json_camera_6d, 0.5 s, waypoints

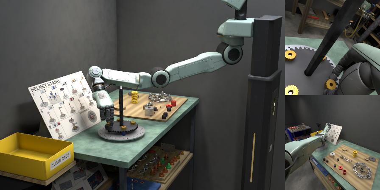R -164 139 2073, 10 96 26, 33 21 -92, 10, tips 20 35 148, 21 77 150, 8 52 88, -13 48 79. Camera 763, 0 -96 -27
{"arm": {"position": [-0.164, 0.139, 2.073], "rotation": [0.939, -0.179, 0.294, 0.329, 0.214, -0.920], "gripper": 0.010, "thumb": [0.020, 0.035, 0.148], "index": [0.021, 0.077, 0.150], "middle": [0.008, 0.052, 0.088], "ring": [-0.013, 0.048, 0.079]}}

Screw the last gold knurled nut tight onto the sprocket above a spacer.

{"arm": {"position": [-0.165, 0.139, 2.074], "rotation": [0.995, -0.080, -0.058, -0.038, 0.232, -0.972], "gripper": 0.000, "thumb": [0.023, 0.059, 0.141], "index": [0.025, 0.054, 0.142], "middle": [0.008, 0.053, 0.081], "ring": [-0.013, 0.049, 0.073]}}
